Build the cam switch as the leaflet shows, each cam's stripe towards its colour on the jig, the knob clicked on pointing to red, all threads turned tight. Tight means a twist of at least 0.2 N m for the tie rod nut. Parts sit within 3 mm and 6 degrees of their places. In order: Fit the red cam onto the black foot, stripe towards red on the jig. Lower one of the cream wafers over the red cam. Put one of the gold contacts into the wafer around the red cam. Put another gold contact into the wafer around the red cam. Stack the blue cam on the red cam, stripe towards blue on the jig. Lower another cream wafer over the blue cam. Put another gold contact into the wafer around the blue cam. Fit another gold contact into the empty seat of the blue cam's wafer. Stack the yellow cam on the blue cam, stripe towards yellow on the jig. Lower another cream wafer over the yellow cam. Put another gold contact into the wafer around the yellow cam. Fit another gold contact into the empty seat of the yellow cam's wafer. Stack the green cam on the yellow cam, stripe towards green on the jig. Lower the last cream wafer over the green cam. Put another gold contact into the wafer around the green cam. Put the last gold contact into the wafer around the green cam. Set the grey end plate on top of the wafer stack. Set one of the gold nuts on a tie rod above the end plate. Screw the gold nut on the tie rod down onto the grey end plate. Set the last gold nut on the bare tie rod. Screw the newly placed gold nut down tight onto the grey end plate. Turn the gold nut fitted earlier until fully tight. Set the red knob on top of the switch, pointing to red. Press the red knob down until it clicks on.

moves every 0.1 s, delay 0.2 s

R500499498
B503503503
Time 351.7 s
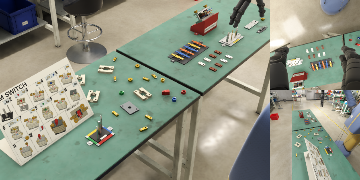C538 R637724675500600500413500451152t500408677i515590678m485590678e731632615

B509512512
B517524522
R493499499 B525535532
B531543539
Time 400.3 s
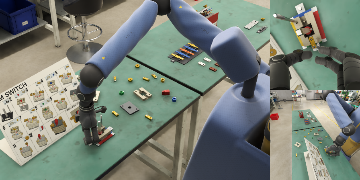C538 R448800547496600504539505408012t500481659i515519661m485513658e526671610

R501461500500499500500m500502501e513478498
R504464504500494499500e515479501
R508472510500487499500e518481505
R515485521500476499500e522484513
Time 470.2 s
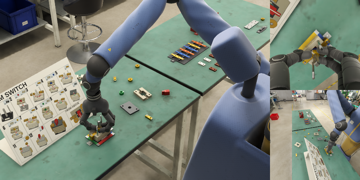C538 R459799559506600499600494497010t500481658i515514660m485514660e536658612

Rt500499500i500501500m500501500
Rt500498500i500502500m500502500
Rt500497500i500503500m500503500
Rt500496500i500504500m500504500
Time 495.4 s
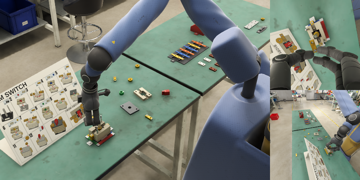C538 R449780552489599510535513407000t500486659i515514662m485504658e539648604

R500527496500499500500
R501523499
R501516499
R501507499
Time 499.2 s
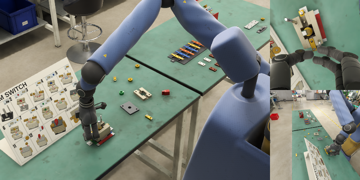C538 R448796548496600504541506409002t500485660i515515662m485505658e529659604

R500482499m500510502
R502477505500502500500e511488502
R503473514500506500500m500503501e516486507
R506478529500511500500e519492517
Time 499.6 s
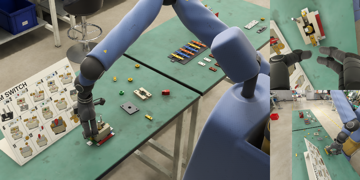C538 R447789547495600504541506409016t500480659i515519661m485517659e531656603

R509489542500515500500e520500526
R511497552499520500500e523505533
R511499557499525500500
R512499558500529501500
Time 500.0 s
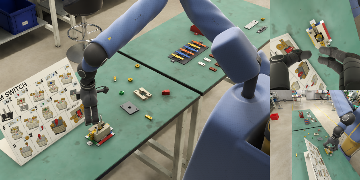C538 R450782562496600505523505403017t500479659i515519661m485519660e539652609

R512499559501532501500
R512499559500534500500e523511530
R511499558500535500500e522511527
R511498558500535500500e522513527
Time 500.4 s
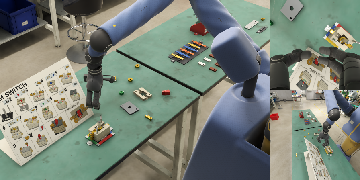C538 R455782588496600505479504402017t500479659i515519661m485519660e551656625

R512499559500536500500e522514527
R512499558499536501500e522515525
R511499558499535501500e521515523
R511499559500536500500
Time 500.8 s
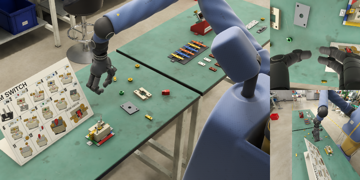C538 R461782614499600504432502427017t500479659i515519661m485519660e561661637

R511501559500536500500
R512508559499535500500
R512515559499533501500e515525521
R511526556499530501500e510528519
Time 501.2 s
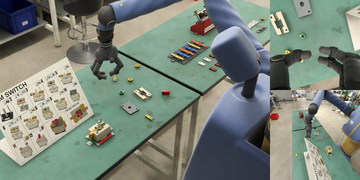C538 R466783640500600503404501473017t500479659i515519661m485519660e571668647

R510534553500526500500e506532518
R509537544500520500500e503533516
R507533532500515500500e502528512
R504522517501508501500
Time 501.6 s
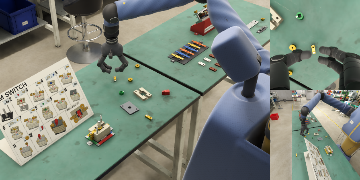C538 R471795664500600500401500515017t500479659i515519661m485519660e576679655

R501512506501503501500
R500504500
R500501499
hold
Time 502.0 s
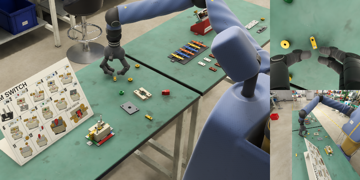C538 R472804672500600499403500526017t500479659i515519661m485519660e578687659

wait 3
R499498498
hold
R500498498
hold
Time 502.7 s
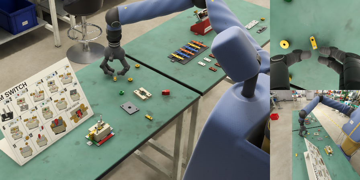C538 R472804672499600500403499526017t500479659i515519661m485519660e578688659

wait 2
R500500498
R500502497500501499500
R500503497
R500504497500501500500
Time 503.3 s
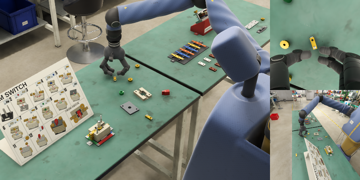C538 R472805671499600500403499526017t500479659i515519661m485519660e578688659

R500504498501501500500
R500504498
R500503498
R500503498
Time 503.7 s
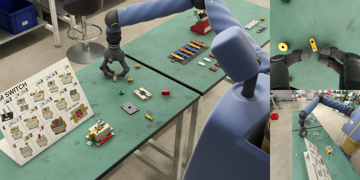C538 R472807671500600500404500527017t500479659i515519661m485519660e577689659

R500503499
R500503499
R500498499
hold
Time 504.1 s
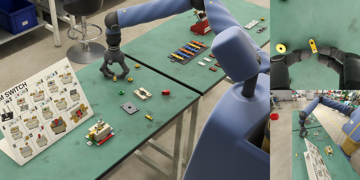C538 R472809671500600500404500528017t500479659i515519660m485519660e576690660

hold
hold
hold
hold
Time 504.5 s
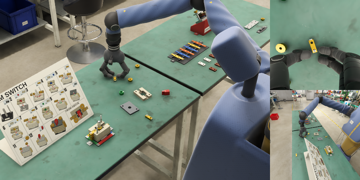C538 R472809671500600500404500528017t500479659i515519660m485519660e576690660

Rt500503500i500497500m500498500
Rt500506500i500495500m500495500
Ri500495500
Rt500504500i500495500m500495500
Rt500503500i500495500m500495500
Rt500498500i500499499m500495500
Ri500500499m500495500
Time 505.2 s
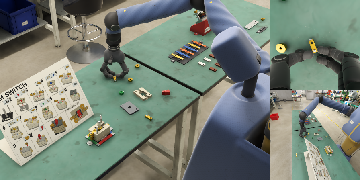C538 R472809671500600500404500528007t500485659i515515661m485514660e576690660

Rt500501499i500498499m500501500
Rt500504498i500496499m500500499
Rt500507497i500494498m500498498
Rt500507497i500493497m500496498
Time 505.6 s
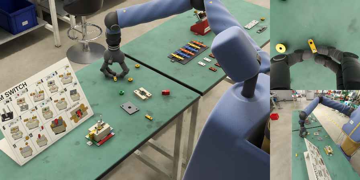C538 R472809671500600500404500528005t500484659i515514660m485509660e576690660

R501494498500499500500
R500487497500498500500t500505497i500494497m500499500
R500473494500490500500t500503499i500495498m500502501
R500461489499479500500
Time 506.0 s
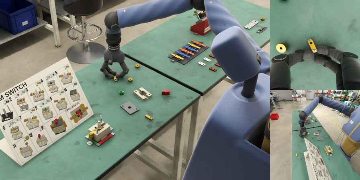C538 R472808671500600500404500527002t500486659i515514661m485507658e577690660

R500453483499467499500t500503498i500495497e498467486
R499452477499457499500t500504497i500494497m500499500e496461481
R498458471499450499500e494462479
R499469466498448499500t500505497i500493496m500498499e495469481
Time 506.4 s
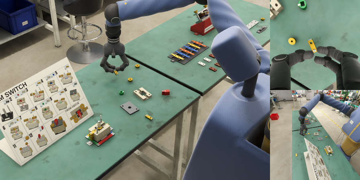C538 R472794667500600500400500498003t500485659i515514661m485508659e578680656

R500482464498447499500t500506497e494475483
R500491462497445500500t500506496i500492496m500498499e493479484
R499497460497445500500e492482485
R499498460497446500500t500507496i500491495e491484485
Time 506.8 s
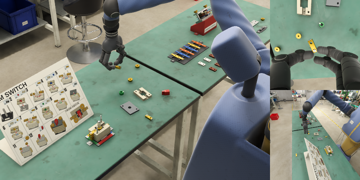C538 R472780653502600499430500429002t500486659i515514661m485507658e577664648

R499498460497446501500i500491496e490484483
R500499461497446501500e491483482
R500498460497446501500e490483482
R500498460496446501500e489484481
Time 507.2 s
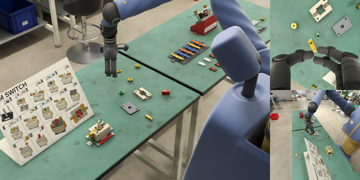C538 R471780637503600497504497400001t500486659i515514661m485505658e574655640

R499499460496446502500e489484480
R499498461496446502500e489484478
R500498461495447502500e489485478
R500498460495446502500e489485477
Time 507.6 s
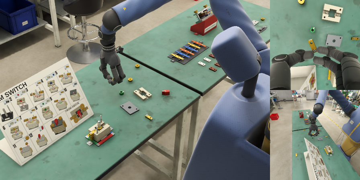C538 R471780620505600495575493435001t500486659i515514661m485505658e570647631

R499498460495446503500e488485475
R499499461495447503500e488485474
R499499461495447503500
R499498460495447503500
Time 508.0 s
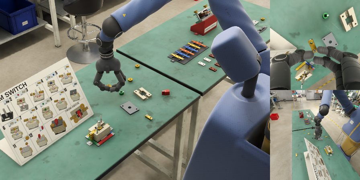C538 R471780603507600493599494510001t500486659i515514661m485505658e565639620

R499498461494447503500
R500498461494447503500e489487471
R500499464494448504500e489487470
R499499468494449504500e490490473
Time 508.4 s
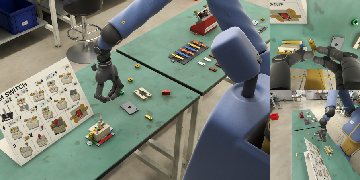C538 R470780586509599492562501579001t500486659i515514661m485505658e559632607

R499500474494453504500e493502494
R500501480494459503500e495512512
R500507487496472502500e492513513
R500514492498483501500e489511505
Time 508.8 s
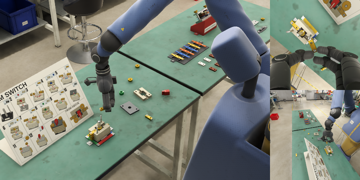C538 R470780573510599491491510599001t500486659i515514661m485505658e556628596

R500522494499492501500t500506497i500490495e486513503
R500527496t500504498i500491496m500501501e485516505
R500522499i500492496e487514506
R500514500t500503498i500493496m500502501e491511505
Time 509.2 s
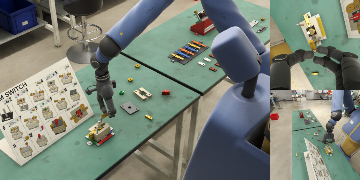C538 R470786569511599490462513591001t500486659i515514661m485505658e552633599

R500506499e495506503
Re497504501
hold
hold
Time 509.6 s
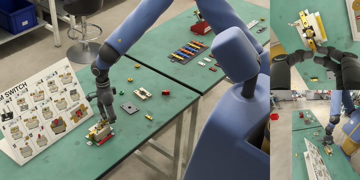C538 R470794569510599490462513591002t500485659i515513661m485507659e548637601

R500499499
R501500500500501500500
R501501500500503500500
R501502499
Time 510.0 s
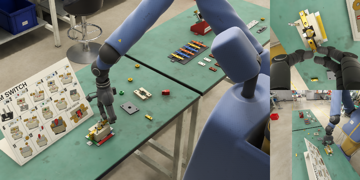C538 R470794569510599490462513592002t500485659i515513661m485507659e548637601

R500503499
R499502499
R498501500e497508509
R499500500501500501500e499509512
